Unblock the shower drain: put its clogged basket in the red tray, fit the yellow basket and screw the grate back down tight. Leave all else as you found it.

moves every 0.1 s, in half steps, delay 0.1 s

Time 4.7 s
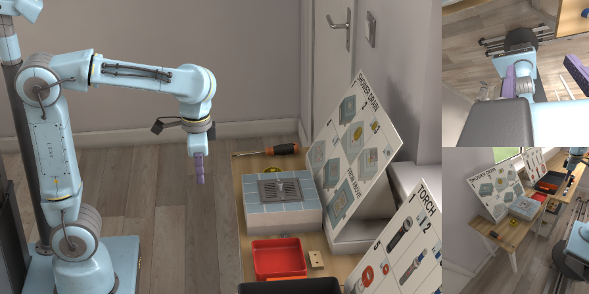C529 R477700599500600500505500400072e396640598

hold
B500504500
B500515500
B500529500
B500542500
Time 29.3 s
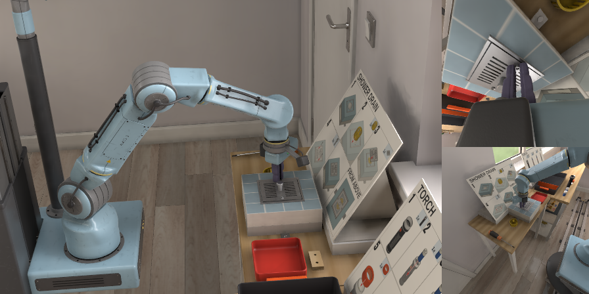C529 R525743646501600500550500587007e453659623

R500500494500452502500
R500500496500484500500
hold
hold
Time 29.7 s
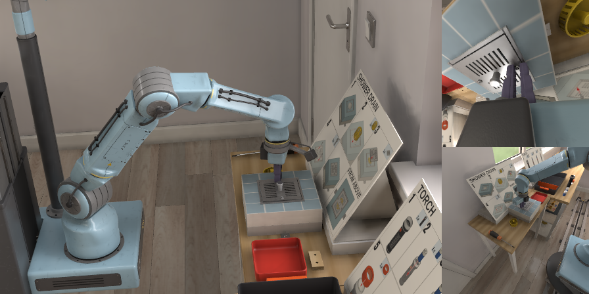C529 R525743646500600501521499598007e454661619

R498500492498502500511
R497500488498508500500
R496500494500534500500
R496500502500564500500
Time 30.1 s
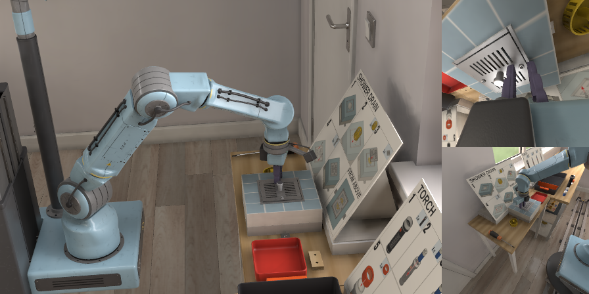C529 R525743644500600500527500596018e454661619

R496500506500588500500
R494500506500602500500
R494500506500604500500
R496500506500606500500
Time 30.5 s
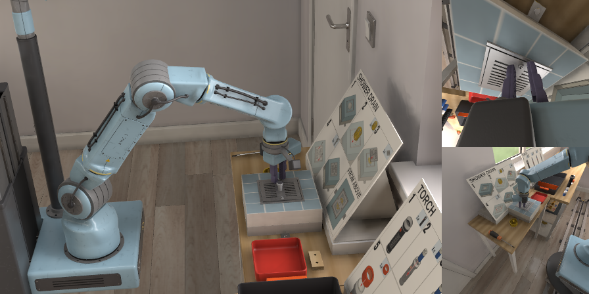C529 R523743645500600500582500557018e452659624

R500500508500604500500
R500500508500606500500
R502498508500606500500
R502500506500606500500
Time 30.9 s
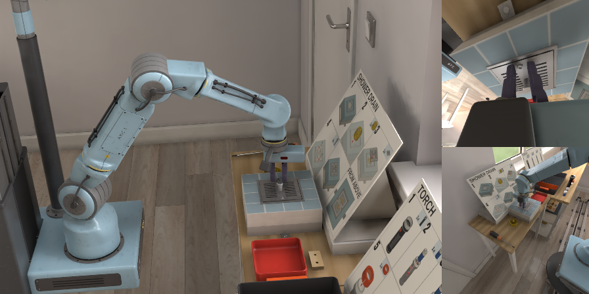C529 R523743647500600500598500480018e451657631

R504500506500604500500
R504500506500606500500
R506500506500606500500
R508500504500604500500
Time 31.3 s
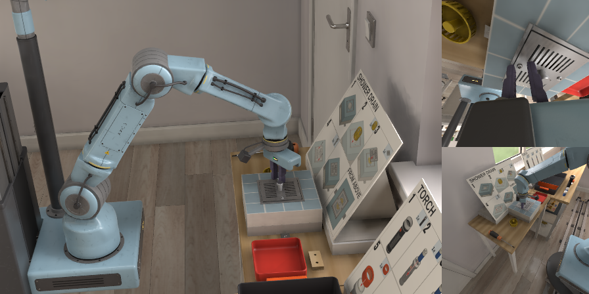C529 R524743648500600500553500415018e451656637

R508500502500608500500
R508500500500608500500
R508500498500610500500e505504516
R506500496500610502500e505504516
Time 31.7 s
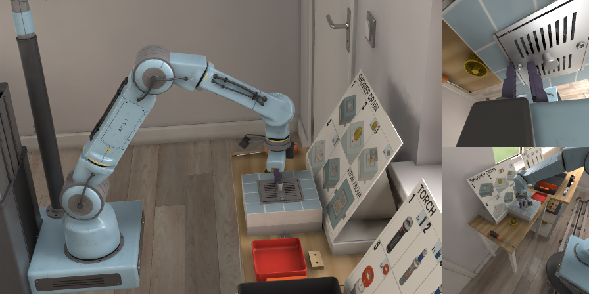C529 R526742649500600500474500403018e452656643

R504502494502612502500
R504502496500610500500
R504500494500612500500
R504500494500612500500
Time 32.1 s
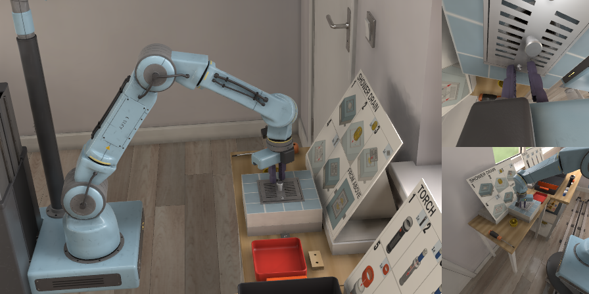C529 R527743648500600500410500456018e453657647

R502500492500610500500
R498500492500612500500
R496500492500610500500
R496500494500612500500
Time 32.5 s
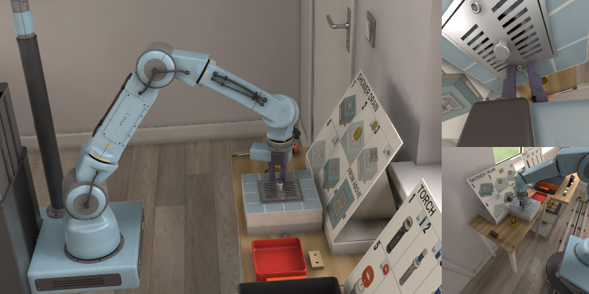C529 R527743646500600500408500538018e453658653

R496500496500612500500
R494500496500608500500
R492502498502608500500
R492500500502610500500
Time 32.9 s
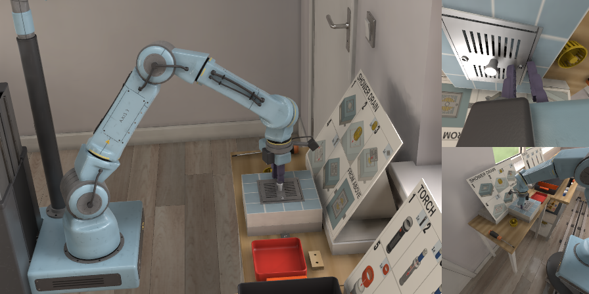C529 R526743645500600500468500595018e453659660

R492500500500604500500
R494500502500592500500e500512544
R496500502500566500500e504516546
R498500502500532500500
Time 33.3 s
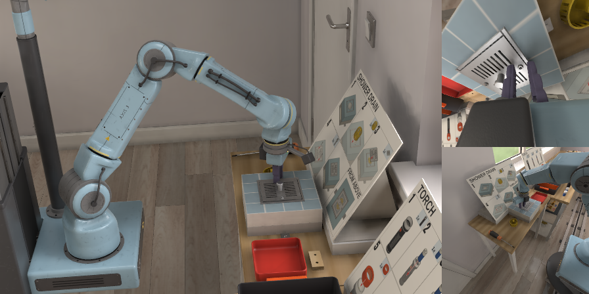C529 R524743645500600500540500592018e452660668

hold
hold
hold
hold
R502500504500500500482
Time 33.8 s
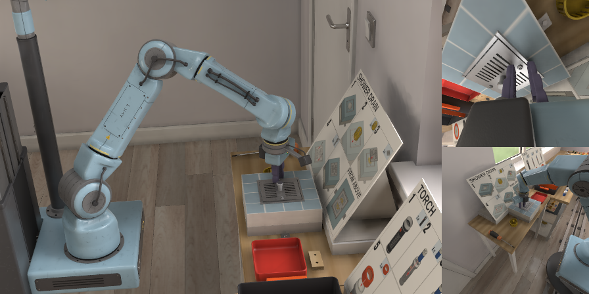C529 R524743645500600500547500588018e453662671

R504500506e503510516
Re503510516
R502500502500494500500
R502500500500466500500
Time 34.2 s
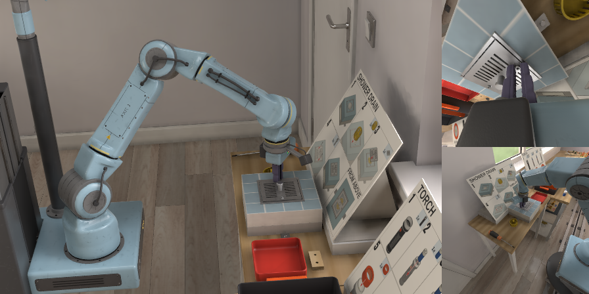C529 R525742646500600500547499588008e453663673

R502500500498434500500
R502500500500410500500
R504500500500394500500
R504500500500390500500
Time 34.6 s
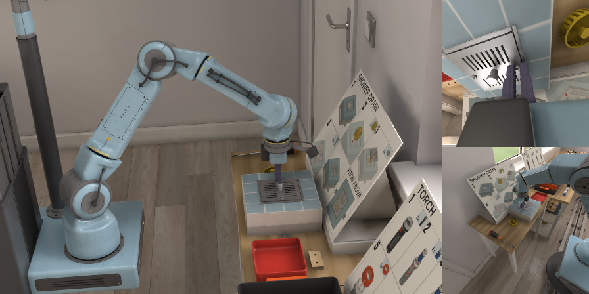C529 R525743646500600500494500600007e453661669

R504500502500388500500
R502500502500388500500
R502500502500388500500
R502500502500388500500
